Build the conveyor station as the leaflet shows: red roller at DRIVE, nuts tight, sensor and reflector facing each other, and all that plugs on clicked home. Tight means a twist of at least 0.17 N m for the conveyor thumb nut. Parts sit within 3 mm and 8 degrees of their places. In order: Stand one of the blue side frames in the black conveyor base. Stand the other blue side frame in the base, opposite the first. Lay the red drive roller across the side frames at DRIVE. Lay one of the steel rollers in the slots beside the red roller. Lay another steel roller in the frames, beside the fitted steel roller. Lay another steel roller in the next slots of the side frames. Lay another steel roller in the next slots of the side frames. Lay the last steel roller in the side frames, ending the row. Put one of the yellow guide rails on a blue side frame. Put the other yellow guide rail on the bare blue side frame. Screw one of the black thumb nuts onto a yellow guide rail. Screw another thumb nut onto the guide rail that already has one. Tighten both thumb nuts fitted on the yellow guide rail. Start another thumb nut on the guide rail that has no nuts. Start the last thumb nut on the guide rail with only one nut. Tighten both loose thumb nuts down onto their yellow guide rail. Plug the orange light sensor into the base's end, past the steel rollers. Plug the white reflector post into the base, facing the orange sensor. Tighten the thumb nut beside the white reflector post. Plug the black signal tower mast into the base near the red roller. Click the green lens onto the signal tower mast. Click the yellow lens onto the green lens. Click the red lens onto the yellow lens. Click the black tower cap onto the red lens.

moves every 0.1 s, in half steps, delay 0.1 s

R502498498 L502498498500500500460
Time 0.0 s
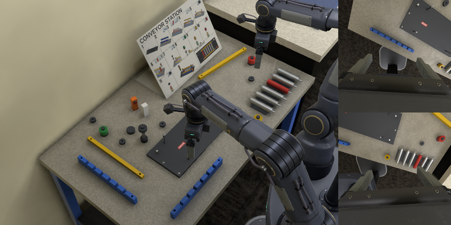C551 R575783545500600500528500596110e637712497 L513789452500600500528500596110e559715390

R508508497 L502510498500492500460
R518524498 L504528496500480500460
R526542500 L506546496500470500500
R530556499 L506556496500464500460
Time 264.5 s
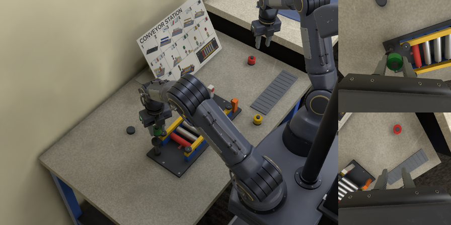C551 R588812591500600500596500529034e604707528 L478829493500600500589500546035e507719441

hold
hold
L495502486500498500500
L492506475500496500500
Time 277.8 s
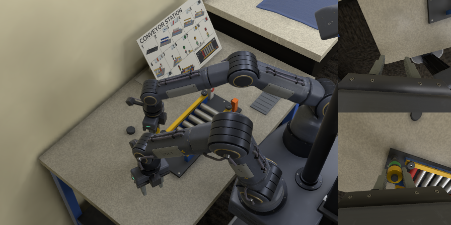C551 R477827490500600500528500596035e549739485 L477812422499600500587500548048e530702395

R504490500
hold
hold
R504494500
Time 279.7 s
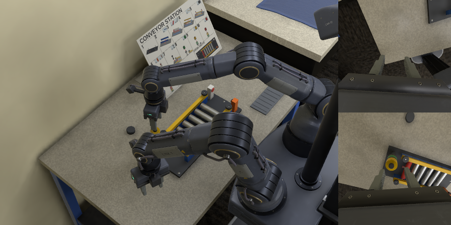C551 R479812493500600500528500596050e555730487 L477811422499600500587500548048e530702395

R571514582e537458533
R571520582
R571522582
R571522580
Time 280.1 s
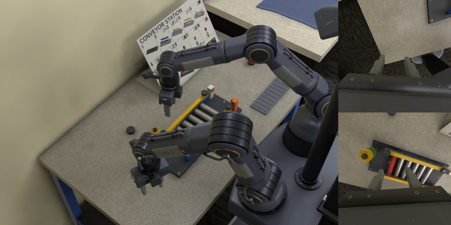C551 R493812509500600500528500596054e563720494 L477811422499600500587500548048e530701395

R571522580
R571524582
R569524580
R571524582
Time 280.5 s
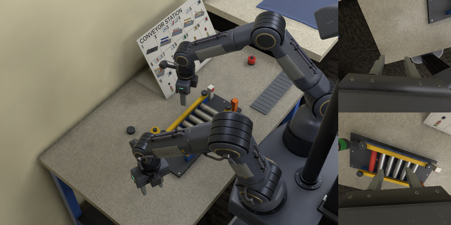C551 R508818526500600500528500596054e569716504 L477811422499600500587500548048e530701395

R573524584
R571524582e524498542
R571524580e522500542
R571524580e522504546
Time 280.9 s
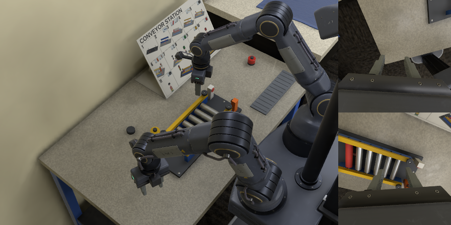C551 R522823544500600500528500596054e575714514 L477811422499600500587500548048e530702395

R571524584
R571524584
R569524580
R571524580
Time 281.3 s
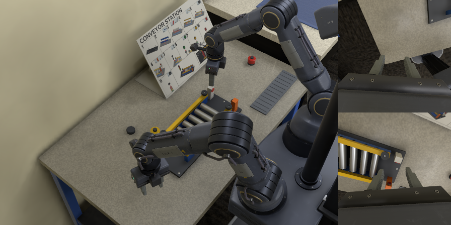C551 R537829561500600500528500596054e580716524 L477811422499600500587500548048e530702395

R571524582
R569524582502500502500
R571524582
R571524582
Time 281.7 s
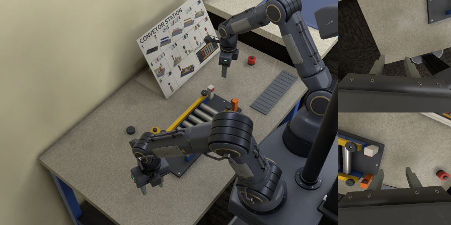C551 R551834578500600500528500596054e586719535 L477811422499600500587500548048e530702395

R569526580500500500500
R569526578e522536548
R571524582e524538546
R569524580e526540546
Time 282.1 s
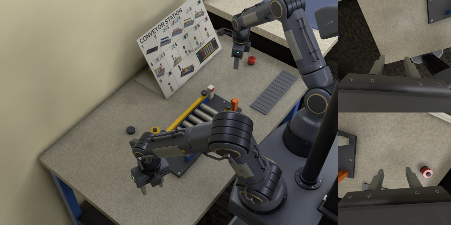C551 R566840596500600500528500596054e592726546 L477811422499600500587500548048e530702395

R569524578
R564524573
R553522560
R540522545
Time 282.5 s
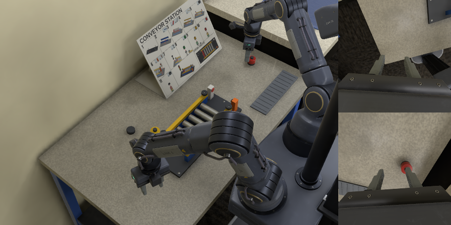C551 R580845612500600500528500596054e598735556 L477811422499600500587501548048e530702395

R520512522
R506504505
hold
R502498498
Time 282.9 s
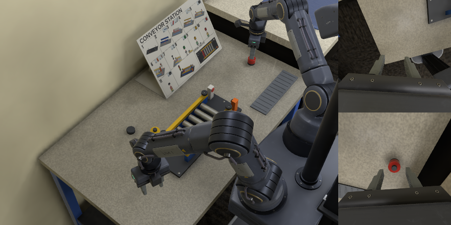C551 R585848619500600500528500596054e601740560 L477811422499600500587501548048e530702395

hold
hold
R500498498
R498498498
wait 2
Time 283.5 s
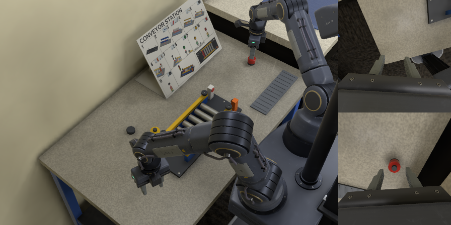C551 R585848618500600500528500596054e601739560 L477811422499600500587501548048e530702395

R502498498
hold
R502518498
R502552498
R502568498
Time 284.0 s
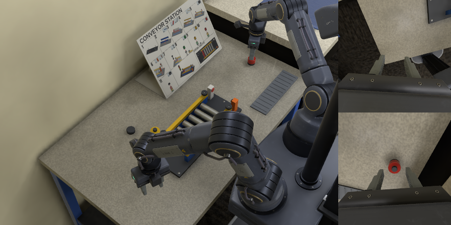C551 R585851618500600500528500596054e600740560 L477811422499600500587501548048e530702395

R502552498
R500526498
hold
hold
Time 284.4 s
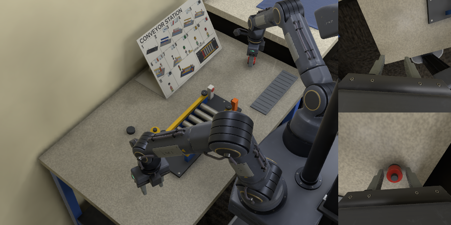C551 R585860618500600500528500596054e599747563 L477811422499600500587501548048e530702395

R502498498500500500460
R502498498500500500460
R502498498500500500460
R500498498500500500460
R500498498500500500465
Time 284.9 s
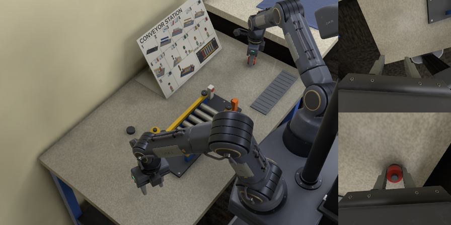C551 R585860618500600500528500596035e599747563 L477811422499600500587501548048e530702395

hold
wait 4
R493470491
R482442475
R462438449
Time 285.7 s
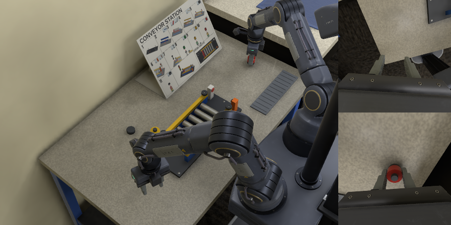C551 R584857617500600500528500596035e599746562 L477811423499600500587501548048e530702395

R444454426
R433464419
R429466416e457454447
R430470414
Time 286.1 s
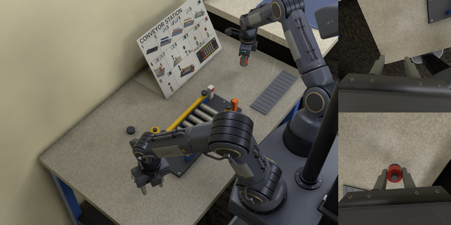C551 R572847602500600500528500596035e595733553 L477811422499600500587501548048e530702395

R433470415
R433470415
R433470415
R431470416
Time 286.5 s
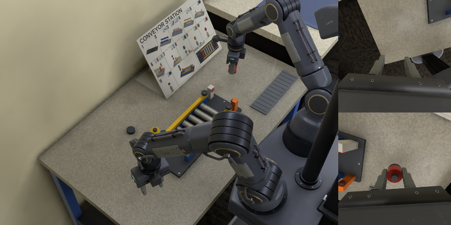C551 R557841585500600500528500596035e587725542 L477811422499600500587501548048e530702395

R431470416
R431470416
R433470415
R433470415e469486440
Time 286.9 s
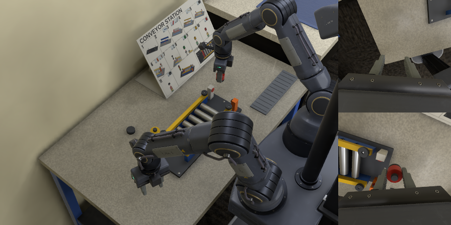C551 R542835567500600500528500596035e581719530 L477811422499600500587501548048e530702395

R433470415
R431470416
R433470417
R431470416
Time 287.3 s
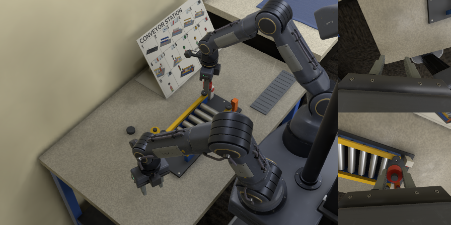C551 R527829549500600500528500596035e575716518 L477811422499600500587500548048e530702395

R433470415
R433470415
R433470417
R433470415
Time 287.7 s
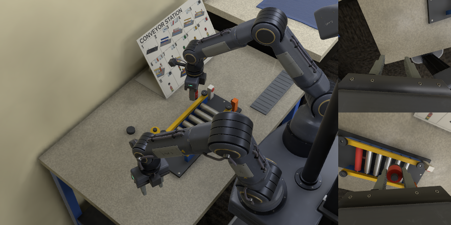C551 R512823532500600500528500596035e570716507 L477811422499600500587500548048e530702395

R431470416
R433472417e470520448
R433470417
R435470417
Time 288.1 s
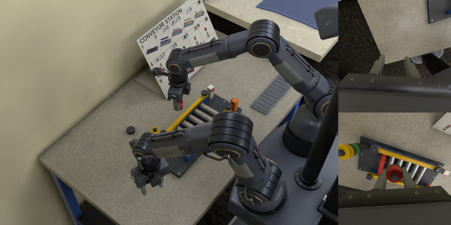C551 R497817514500600500528500596035e564719497 L477811422499600500587500548048e530702395

R433470415
R435474419
R437478423
R455496444
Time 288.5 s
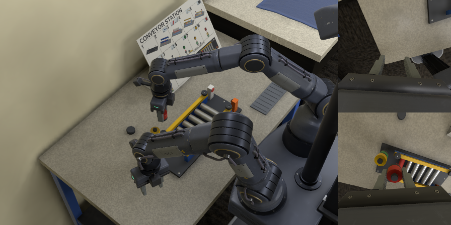C551 R483811496500600500528500596035e558726488 L477811422499600500587500548048e530702395

R473512464
R489512483
hold
hold
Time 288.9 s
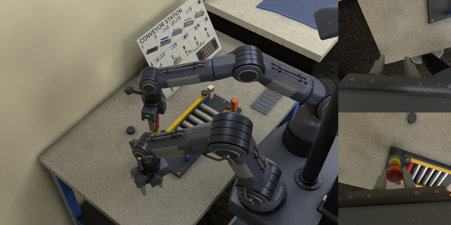C551 R477812489500600500528500596035e553733484 L477811422499600500587500548048e530702395

hold
hold
hold
R504500504
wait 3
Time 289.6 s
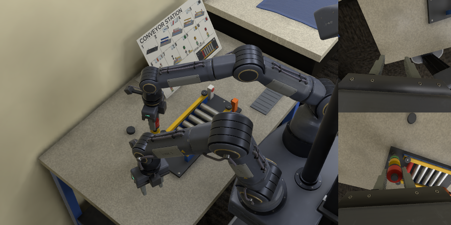C551 R477813490500600500528500596035e553732484 L477811422499600500587500548048e530702395

R502512500
R504526500
R504530500
R502520500
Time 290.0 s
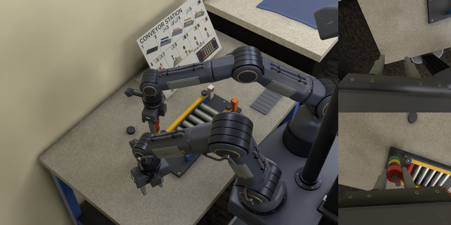C551 R477816490500600500528500596035e552733484 L477811422499600500587500548048e530702395

R502510500
hold
hold
hold
R504504500
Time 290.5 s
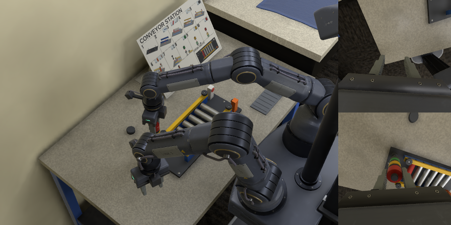C551 R477819490500600500528500596035e551734484 L477811422499600500587500548048e530702395

R504512500
R504518500
R504524502
hold
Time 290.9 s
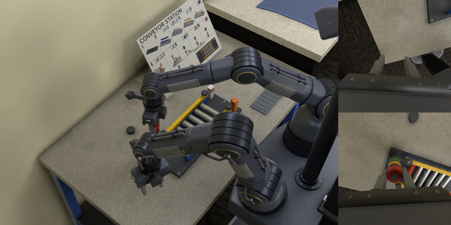C551 R477819490499600500528500596035e551734484 L477811422499600500587500548048e530702395

hold
R504514500
R504506500
R504498500
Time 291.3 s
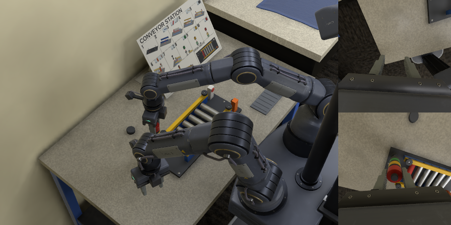C551 R477819490499600500528500596035e551735484 L477812422499600500587500548048e530702395

R504492500
hold
hold
R504494500
R504496500500500500513
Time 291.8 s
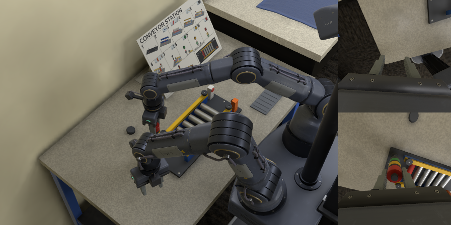C551 R477819490500600500528500596035e552734484 L477811422499600500587500548048e530702395

R502498500
hold
hold
hold
R504500502
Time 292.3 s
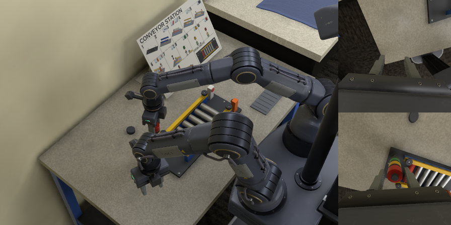C551 R477819489500600500528500596048e551735484 L477811422499600500587500548048e530702395

hold
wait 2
R504460500 L493496531
R508424503 L483494566500500500506
R530422524 L478496592
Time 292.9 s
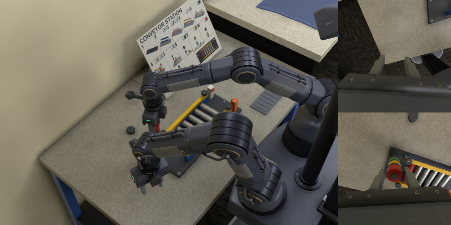C551 R477817490500600500528500596048e552734485 L476811424499600500587500549048e529702395

R558444545e545440512 L475502603
R579472562 L473506607
R588494567 L473506605
R592504570 L471506607
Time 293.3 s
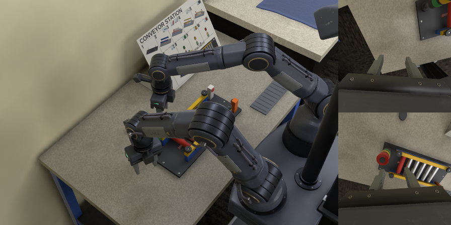C551 R487804498499600500528500596048e562721487 L470812445500600500587500548054e519705406

R590504571 L471506605
R593506574 L471506607
R594506572 L471506609
R592506570 L473506607
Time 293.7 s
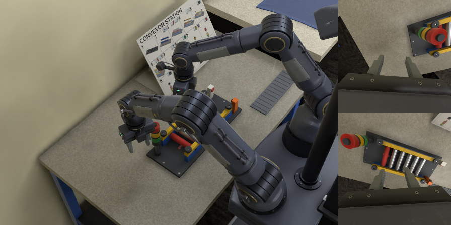C551 R506806513499600500528500596048e574711495 L463813468500600500587500548054e509711421

R592506572 L471506609
R593506574e549478532 L471506609
R592506572 L471506607
R592504570 L471508605
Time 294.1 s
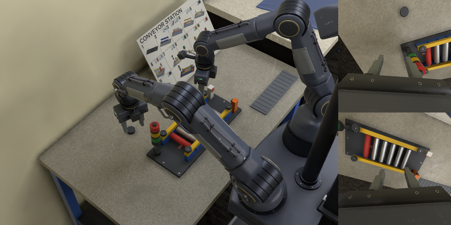C551 R525807528499600500528500596048e586705503 L457815490500600500587500549054e503721437

R592506572 L471512605
R588506569 L474528597
R584506565 L477550584
R569510552 L484578552
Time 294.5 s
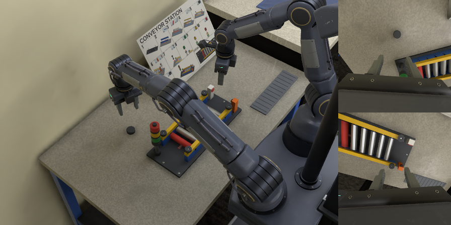C551 R544809544499600500528500596048e597702510 L451818513500600500587500548054e499737455

R552512540 L494600521
R530508520 L496608502
L500600498
R502498498 L500582498
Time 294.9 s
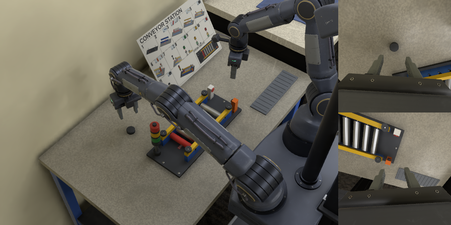C551 R555811552500600500528500596048e603702515 L449838520500600500587500549054e496754463

L502564496
L502534498
hold
hold
